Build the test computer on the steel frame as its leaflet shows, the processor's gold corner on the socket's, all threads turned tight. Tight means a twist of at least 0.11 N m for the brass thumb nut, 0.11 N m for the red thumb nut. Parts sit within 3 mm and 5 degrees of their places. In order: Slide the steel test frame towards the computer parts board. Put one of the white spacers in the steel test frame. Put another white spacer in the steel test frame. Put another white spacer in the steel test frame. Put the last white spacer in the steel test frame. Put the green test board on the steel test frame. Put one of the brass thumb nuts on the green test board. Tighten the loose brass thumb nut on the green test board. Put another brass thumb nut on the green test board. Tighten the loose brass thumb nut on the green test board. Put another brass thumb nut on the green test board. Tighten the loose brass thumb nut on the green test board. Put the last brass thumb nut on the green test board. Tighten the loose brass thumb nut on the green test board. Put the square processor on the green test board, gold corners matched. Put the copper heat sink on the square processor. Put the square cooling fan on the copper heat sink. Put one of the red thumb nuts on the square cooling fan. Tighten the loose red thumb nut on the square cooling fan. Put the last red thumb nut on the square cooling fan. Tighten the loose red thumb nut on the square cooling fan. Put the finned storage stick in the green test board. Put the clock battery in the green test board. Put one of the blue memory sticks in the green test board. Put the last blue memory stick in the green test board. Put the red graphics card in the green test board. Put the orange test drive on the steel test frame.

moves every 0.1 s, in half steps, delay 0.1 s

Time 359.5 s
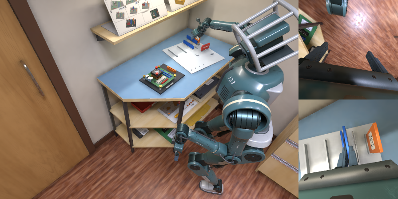C547 R584704610470583546583500555006e664652544 L538762384501600500469500405110e605733364

R432494392500492500500
R432500390498492500500
R430500390498492500500
R430500390500494500500
R430500390500494500500
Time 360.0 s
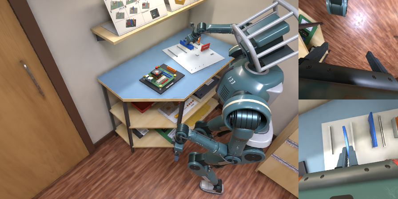C547 R566702582467583544579500561006e658653547 L538762384501600500469500405110e605733364

R430500390500492500500
R432498392498492500500
R432498390500492500500
R430500390500492500500e405516515
R430500390500492500500e394512508
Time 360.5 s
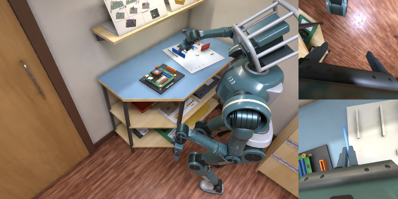C547 R548702554464583542575499566006e638659551 L538762384501600500469500405110e605733364

R430496390500492500500
R432500392500492500500
R434500395500494500500
R441506405500494500500
R451510420498494500500
